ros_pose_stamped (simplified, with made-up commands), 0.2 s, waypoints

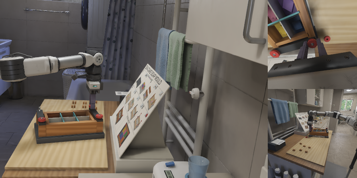R 767 -70 113, 0 0 -100, -15 99 0, 28. Camera 760 -1424 552, 14 96 -25, 99 -13 7
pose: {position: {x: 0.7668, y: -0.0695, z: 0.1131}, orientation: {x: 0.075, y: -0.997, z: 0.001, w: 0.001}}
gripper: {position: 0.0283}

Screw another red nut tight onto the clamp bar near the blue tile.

pose: {position: {x: 0.7667, y: -0.0695, z: 0.1133}, orientation: {x: -0.184, y: -0.983, z: 0.001, w: 0.002}}
gripper: {position: 0.0000}
